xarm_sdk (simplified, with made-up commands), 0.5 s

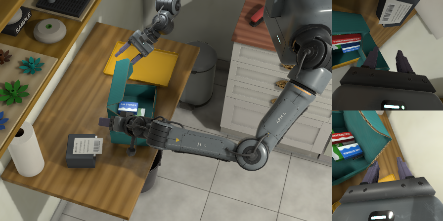R 595 -178 173, 78 25 -57, 60 -53 59, 51. L 675 120 174, 56 -60 -57, 79 17 60, 51. Base. Camera 652 1197 1620, -10 -60 -79, -99 15 1
right.set_servo_cartesian([594.5, -178.0, 172.7, 134.0, -34.3, 78.9])
right.set_gripper_position(459)
left.set_servo_cartesian([674.8, 120.1, 173.5, 133.7, 34.5, 71.4])
left.set_gripper_position(457)
base.move(0.0, 0.0, 0.0)

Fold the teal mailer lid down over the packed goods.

right.set_servo_cartesian([602.4, -150.5, 175.0, 134.6, -25.0, 96.0])
right.set_gripper_position(461)
left.set_servo_cartesian([668.1, 91.9, 176.9, 134.4, 24.9, 53.9])
left.set_gripper_position(460)
base.move(0.1, 0.0, 0.0)
